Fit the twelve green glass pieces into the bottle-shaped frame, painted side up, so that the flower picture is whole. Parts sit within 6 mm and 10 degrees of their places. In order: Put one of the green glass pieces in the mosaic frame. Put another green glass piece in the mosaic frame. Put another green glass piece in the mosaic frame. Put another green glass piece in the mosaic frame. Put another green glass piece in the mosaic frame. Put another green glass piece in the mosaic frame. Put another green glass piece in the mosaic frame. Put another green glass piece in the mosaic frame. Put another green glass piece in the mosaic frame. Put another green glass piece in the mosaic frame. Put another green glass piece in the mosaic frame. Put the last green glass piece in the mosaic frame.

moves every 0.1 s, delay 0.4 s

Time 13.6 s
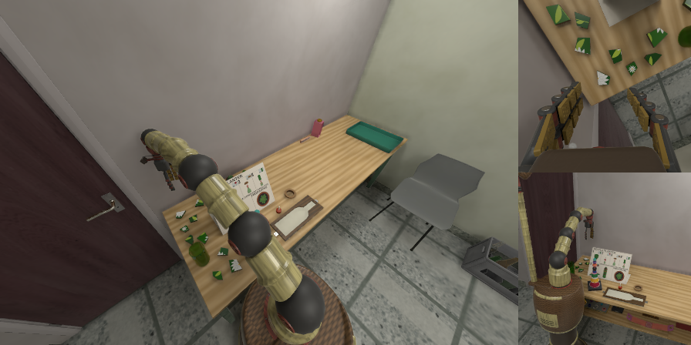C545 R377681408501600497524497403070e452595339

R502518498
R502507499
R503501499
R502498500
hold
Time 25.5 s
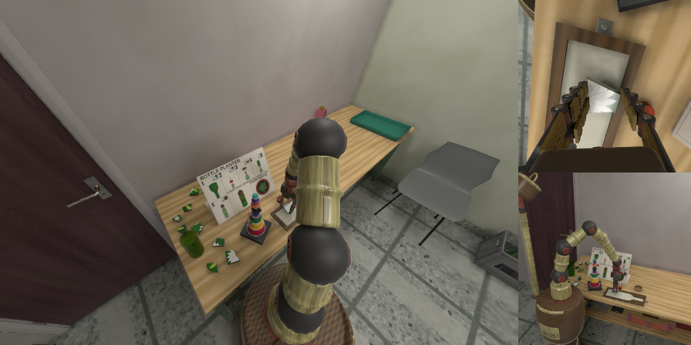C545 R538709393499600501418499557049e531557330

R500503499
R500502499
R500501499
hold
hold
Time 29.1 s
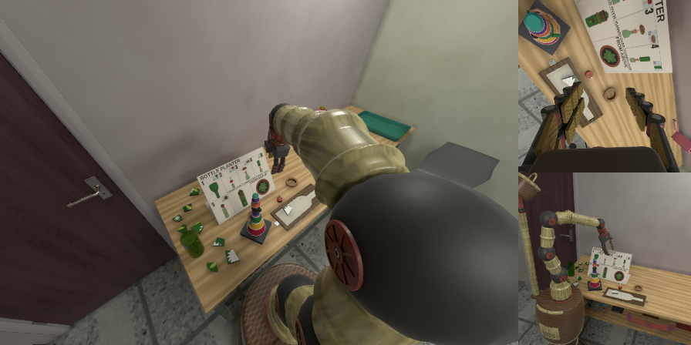C545 R507622388496591540475460588065e526533261

R438501487499501510500
R438502487497501510500
R438503486496501510500
R439504486495501509500
R439506486495501509500
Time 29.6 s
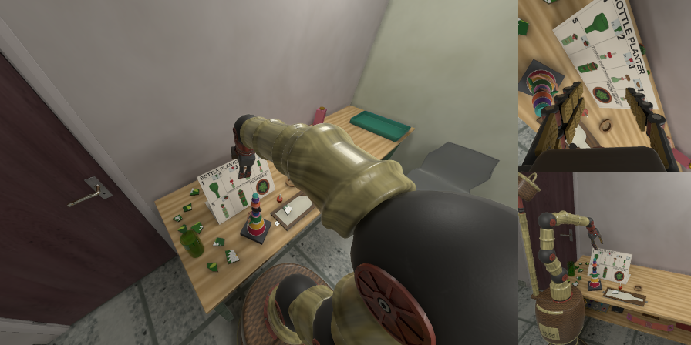C545 R473622382482588545484452587065e529534261

R439508486495502509500
R440511486494503508500
R441514486494503508500
R442518487494504508500
R444523488494504507500
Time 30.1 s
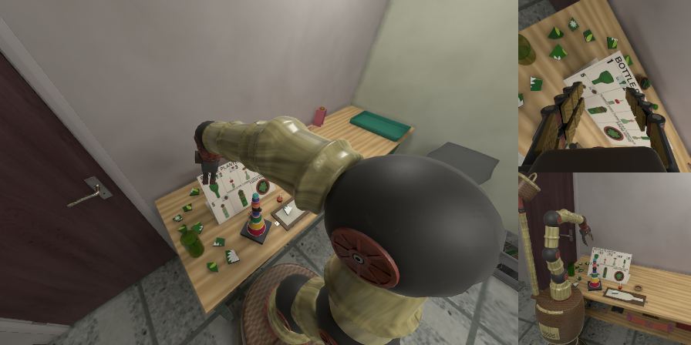C545 R440624375470587539495458590065e524534271

R448530488494505507500
R455539489494506507500
R465548491494507506500
R475555493493509504500
R483558495492510503500
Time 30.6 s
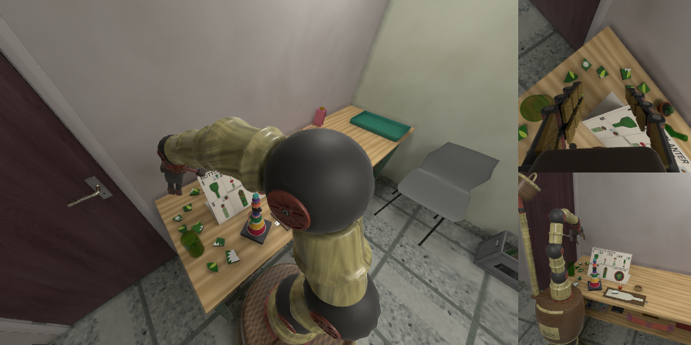C545 R409635368462587533508468594065e510536284

R490561497491510501500
R496562497489510495500
R500561497485511488500
R502558497483511483500
R502554498484510482500
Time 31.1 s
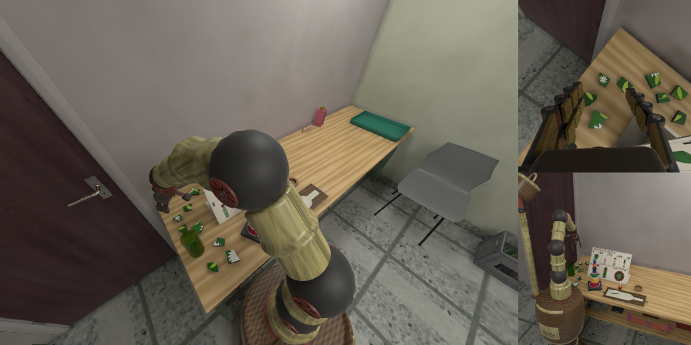C545 R396661365462588528525480595065e495542293

R503548499487508485500
R504540499491507489500
R504530498495505493500
R502521498
R501513499500500500500
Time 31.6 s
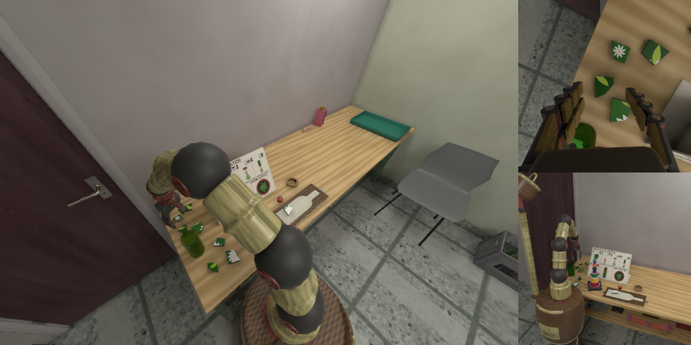C545 R396696364493600505542499591065e468562312

R502505500500500500500
hold
hold
hold
hold
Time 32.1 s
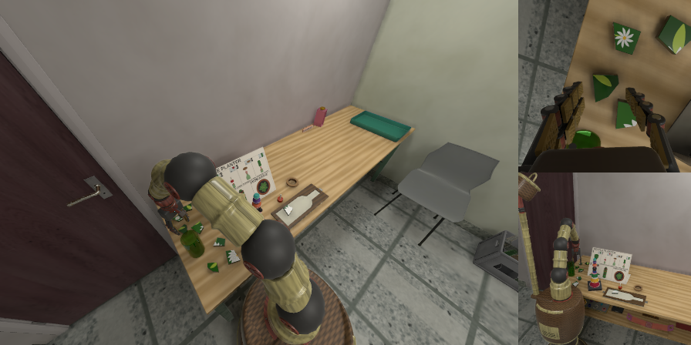C545 R396707363500600500546500589065e461570317

hold
R502498501
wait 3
R500503500500500500492
R499508500500499501500
R500512500
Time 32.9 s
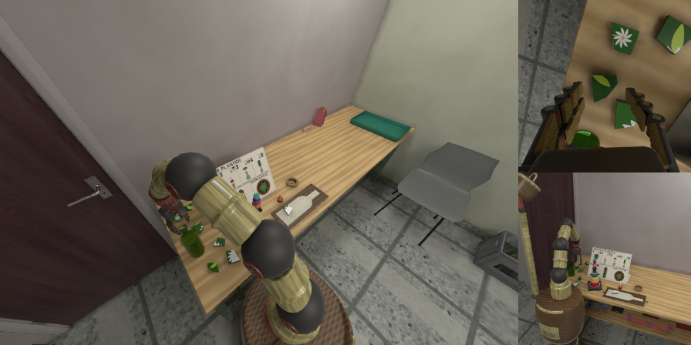C545 R396707364500600500546500589065e462570317

R501512500
R501510500
R501506500
R502502499
R502500499500499500484
R501499500
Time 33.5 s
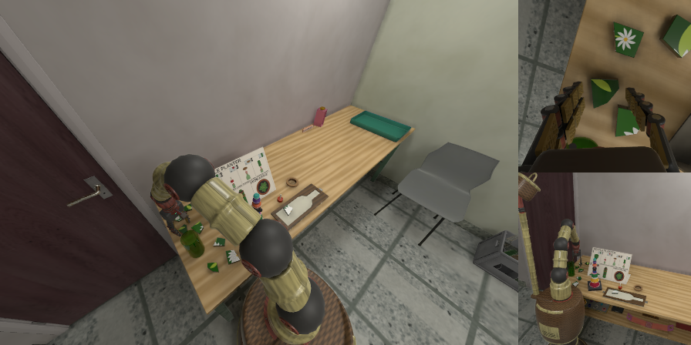C545 R396713364499600500546500589060e459574319

R501499501
hold
hold
hold
R502489500501500501495
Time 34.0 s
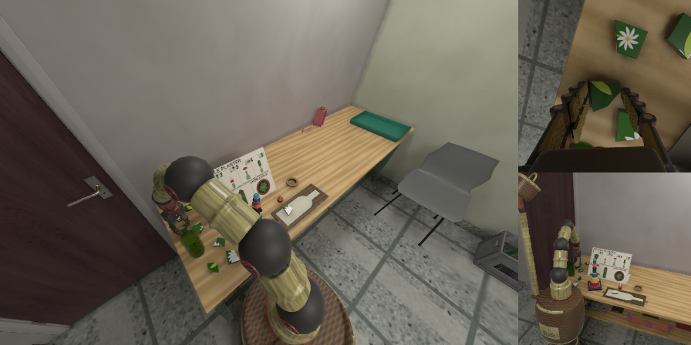C545 R395715364499600500545500589045e459575319

R501477500502500502500
R500461500505499506500
R500451500508498511500
R500443501512498516500
R501439502514497519500
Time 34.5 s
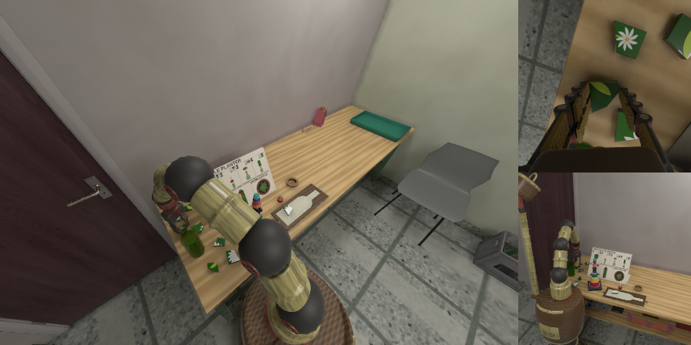C545 R396712364499600501545500589044e461572317

R501437502514497518500
R502436503512497514500
R504437503508497508500
R508437503505497504500
R516438505503499501500
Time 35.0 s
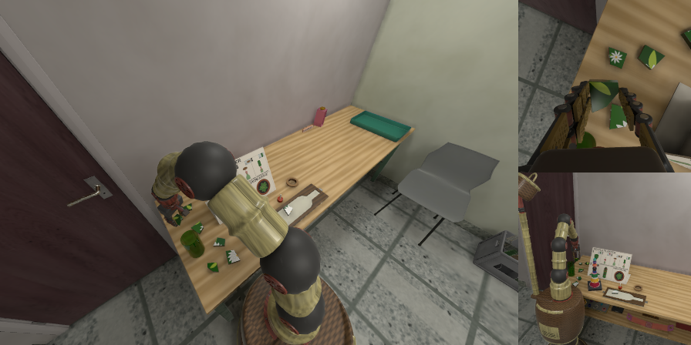C545 R395688365475595518542494590044e478554305

R524439507503500500500
R534446509502501499500
R543453511502503499500
R551462513501504498500
R556470514501505497500
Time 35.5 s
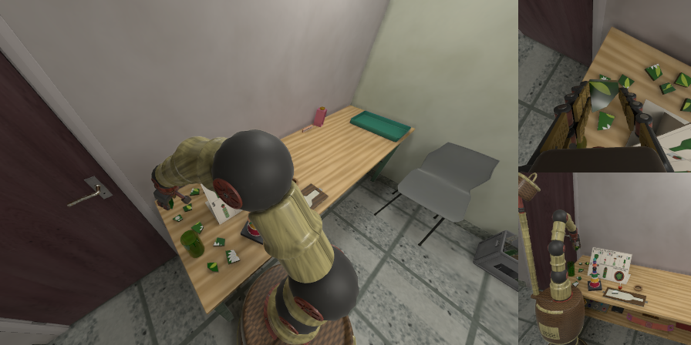C545 R400650367460586531539486591044e503539289

R559477516501507497500
R562482517501508496500
R563486516501508496500
R563487516501509497500
R564489516501509496500
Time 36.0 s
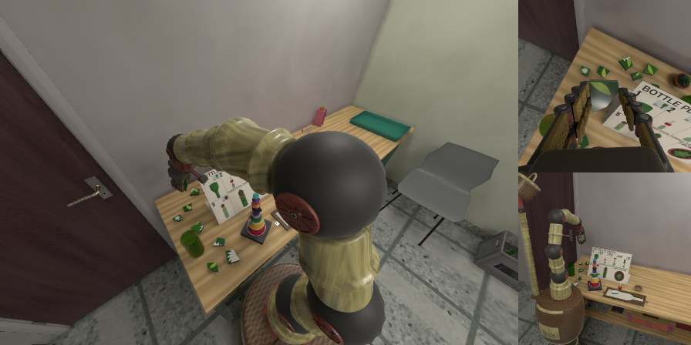C545 R425629373464586536544482588044e520534277

R565491516501510496500
R565494516501511496500
R565496516501511496500
R565498516500511496500
R565499516499511496500
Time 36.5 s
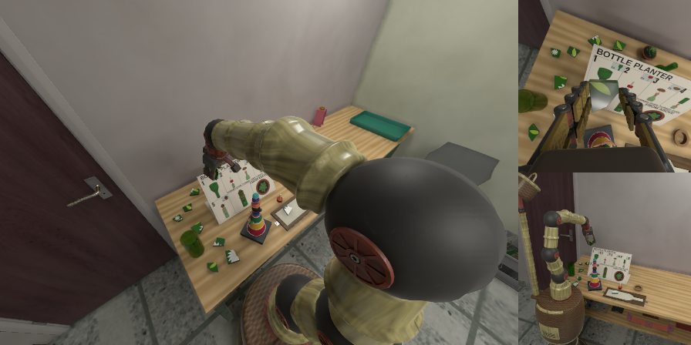C545 R458622381474587542556478580044e528534265

R565501516498511495500
R564503516497511495500
R564505516497511496500
R565506515497511496500
R565508514497511496500
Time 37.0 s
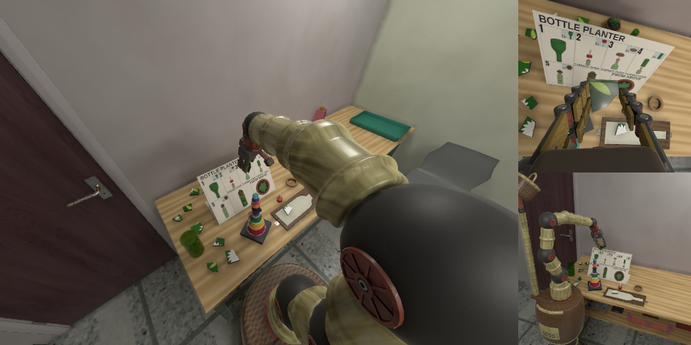C545 R489621389485587546568475569044e527534261

R564510514497511497500
R563514514497510497500
R562516515498509497500
R561520514499508497500
R559525513499508497500
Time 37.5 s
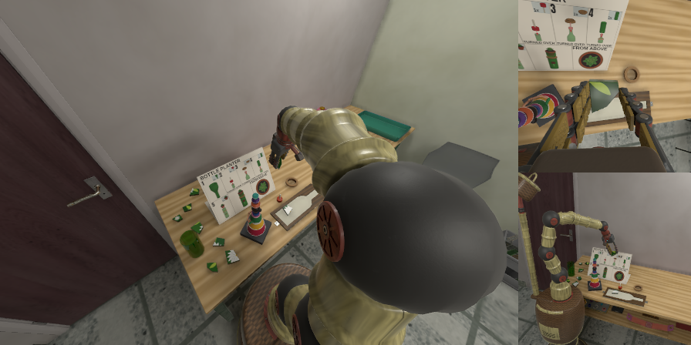C545 R526625398500591542579474555044e524534271

R554533511499507497500
R548540509500505497500
R538549507500503497500
R528555504500502497500
R518560502500500497500
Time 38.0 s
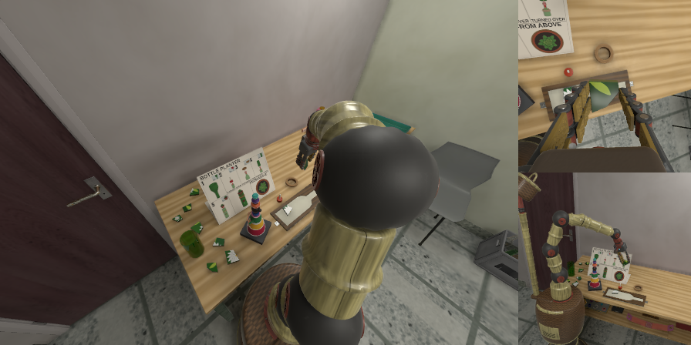C545 R558636406509592539586473544044e528536287

R511562500498498499500
R505563498490498502500
R502562497481498505500
R500559497478497507500
R500554497480497507500
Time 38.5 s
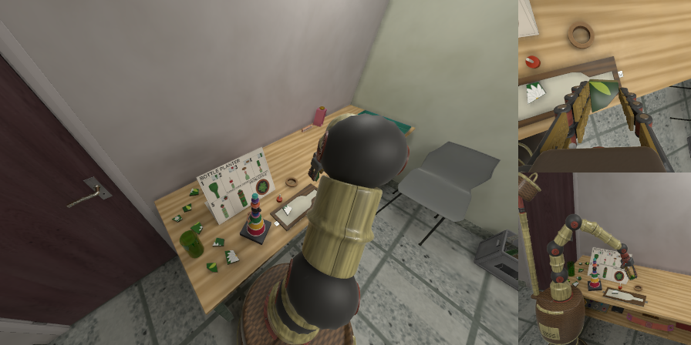C545 R574665410514592537586470542044e536543306

R499545495487498505500
R499535496493499503500
R499524496
R500516497500500501500
R500507499
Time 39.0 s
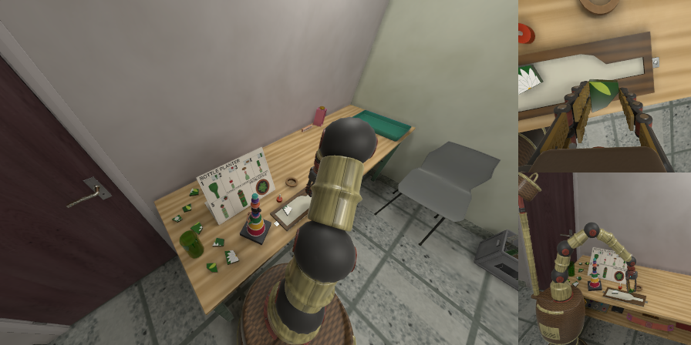C545 R575698409503600505585495552044e547561333

R500500500500500500500
hold
R500498499
hold
hold
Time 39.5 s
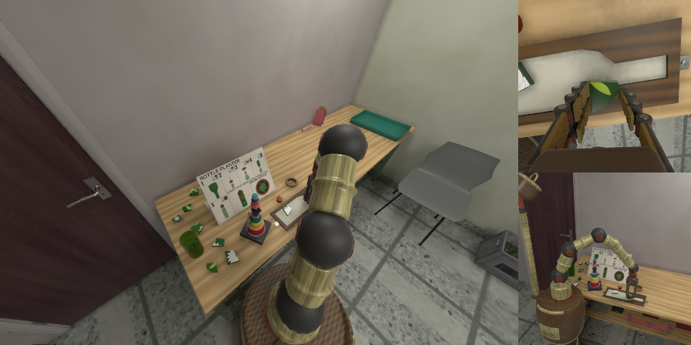C545 R575708408500600502585499553044e549566338

R499498498
hold
hold
hold
R500499499500499501500
R500501499
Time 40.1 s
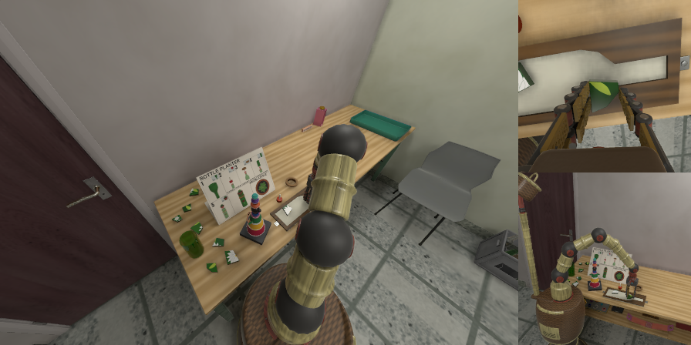C545 R575709408501600501585499553044e549566338

R500502499
R500503499
R500502499
R500502498
R500502498
R500503498
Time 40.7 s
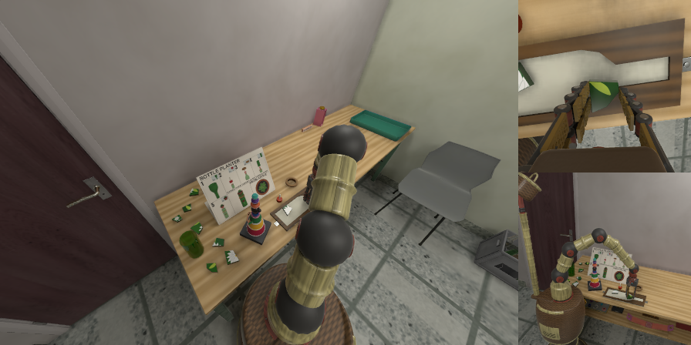C545 R575710408500600501584500554044e549567339

R500502499
R500501499
hold
hold
hold
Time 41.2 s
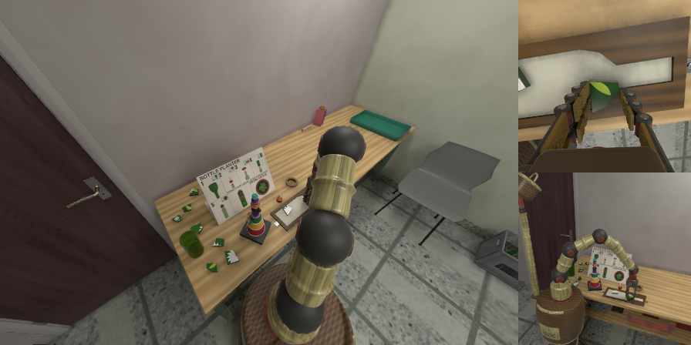C545 R575712408500600501584500554044e550568340

R500499499500500500510
R500499499500500500508
hold
hold
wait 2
R500493499
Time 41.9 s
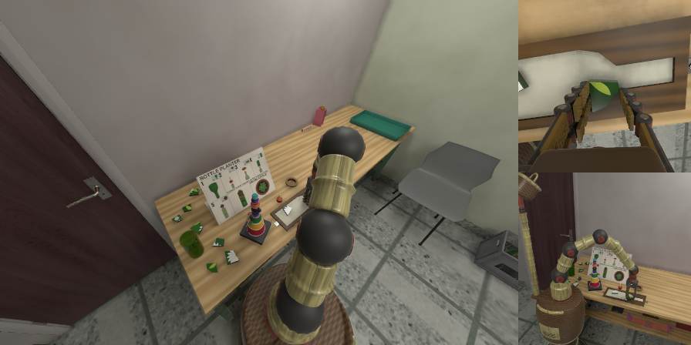C545 R575713408500600501584500554045e550568340

R500483499501499499500
R500470499504499498516
R500458499508498496500
R500449500514497494500
R500442501520496492500
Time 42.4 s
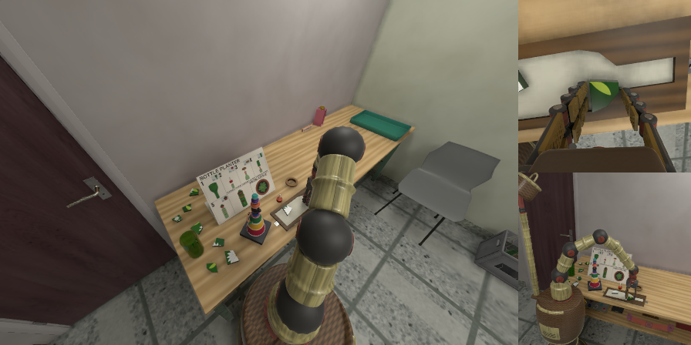C545 R575712408500600501584500554052e549567338

R498438502521495491500
R495437502519494491500
R489439505515493493500
R481441507509491495500
R471446509504489496500
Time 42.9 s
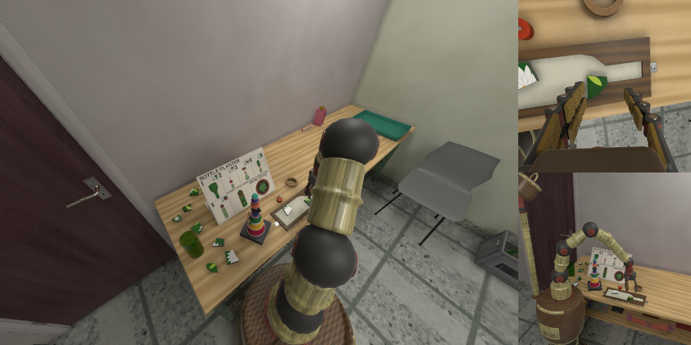C545 R575690409509597522581480555064e542552321

R461453511502487496500
R453461512502485497500
R447469513501483497500
R443476515500483497500
R441482516500482498500
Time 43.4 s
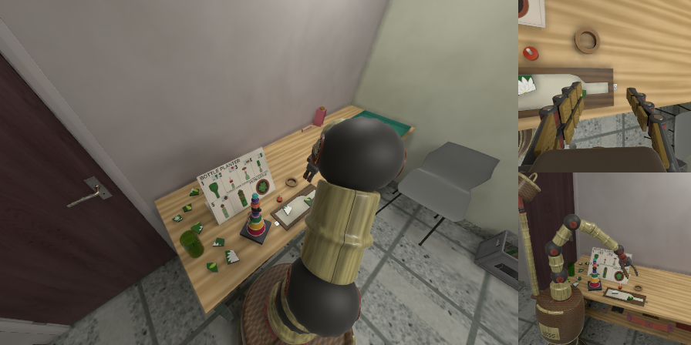C545 R564655413514587547566456561068e530539295

R440486515500482498500
R439489515500482498500
R439490515501482498500
R439492515501482497500
R438494515501482497500
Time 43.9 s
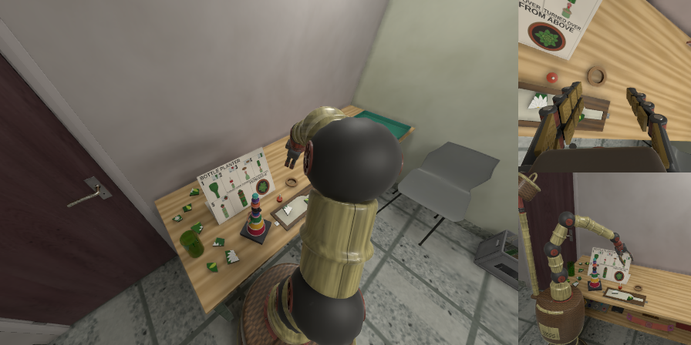C545 R535641422505586551541452577068e525537293

R438496516501483498500
R438497516501483498500
R438498515502483498500
R438498515502484498500
R438499515502485497500
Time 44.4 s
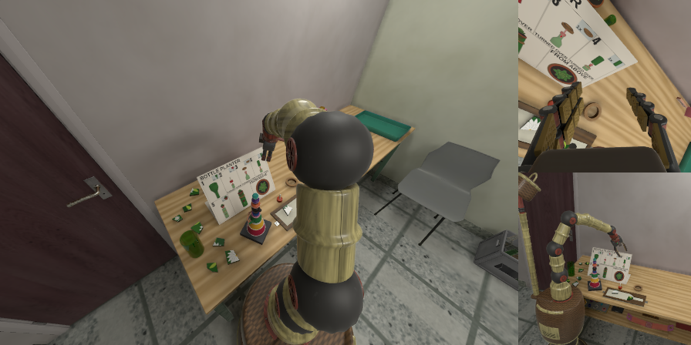C545 R501637430494585552511449585068e519539300

R438500516502485497500
R438501516503485498500
R439500516503485499500
R439500515503486498500
R439501516503487498500
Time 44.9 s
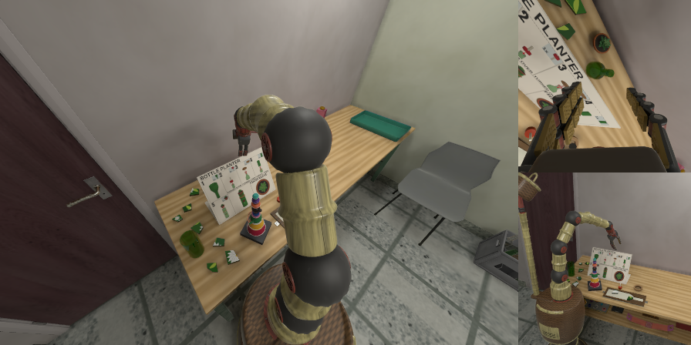C545 R471636438485585551485447584068e512542310

R438502516503487498500
R442508515503488498500
R447518513503489499500
R460533510503490499500
R479549505503492499500
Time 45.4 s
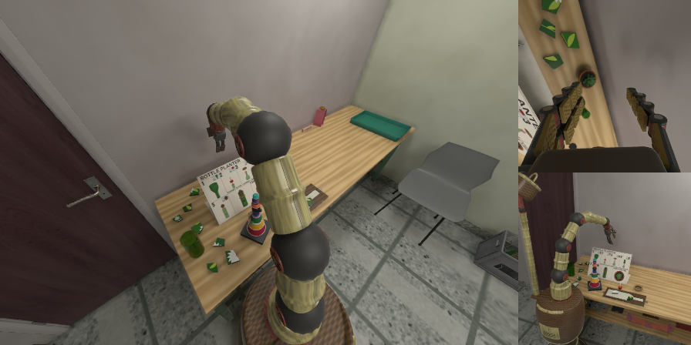C545 R435636448476584549459445573068e496553326

R492561501502494498500
R499564499500495497500
R501563499494495494500
R502560499486495489500
R502554499482496486500
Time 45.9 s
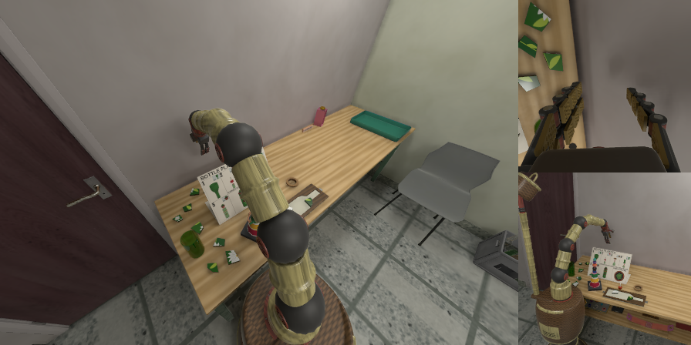C545 R414654454471583548444445562068e485566336

R502545498482497486500
R502537497484498487500
R502534496487498488500
R502535496490498490500
R502531498494499493500
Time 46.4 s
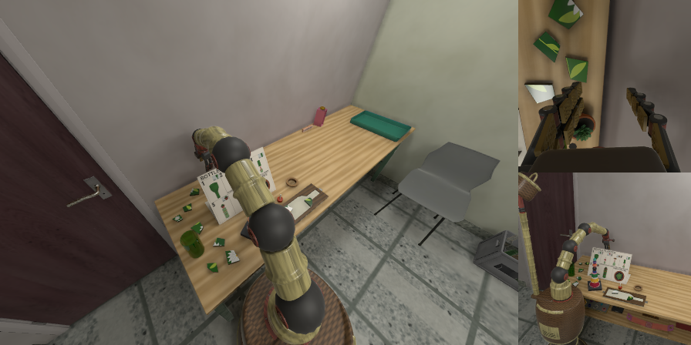C545 R413686454484595527431470566068e475589352

R502523498498499496500
R502512498
R501503498
Re497526503
Re497525503
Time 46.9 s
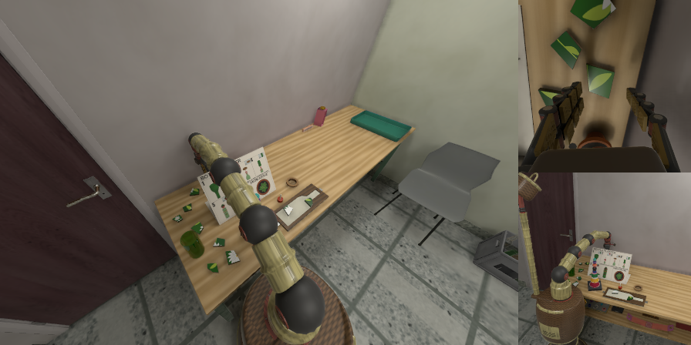C545 R414705453502600507426497567068e468615361

Re497523503
Re497521503
Re497521503
R502498497
R503498497
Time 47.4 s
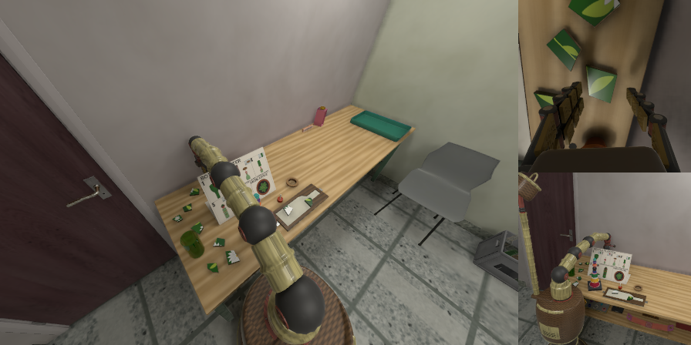C545 R414707453503600507425497567068e468616361

hold
Re497521503
hold
hold
R502502496498500501492
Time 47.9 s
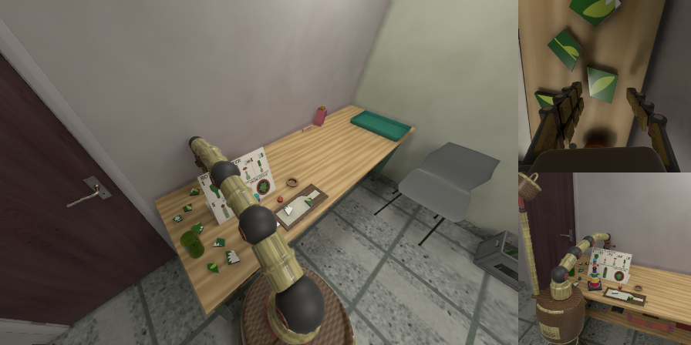C545 R414708453503600507425497567068e468615361

R503506495497500501500
R503510496496500501500
R502510497497500502500
R502510498
R502506498
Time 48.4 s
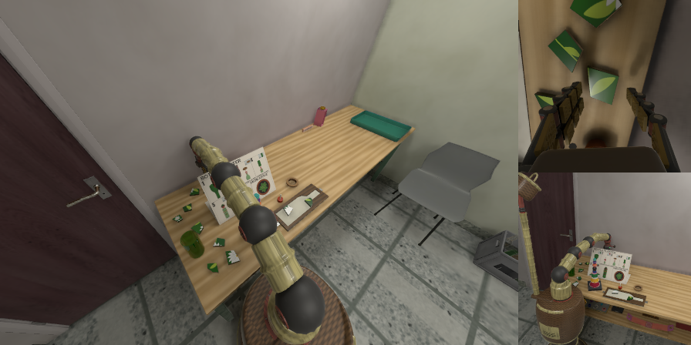C545 R414709452502600505425498567068e468618361

R502503498
R501500498500500500484
hold
R501498499
R501498499
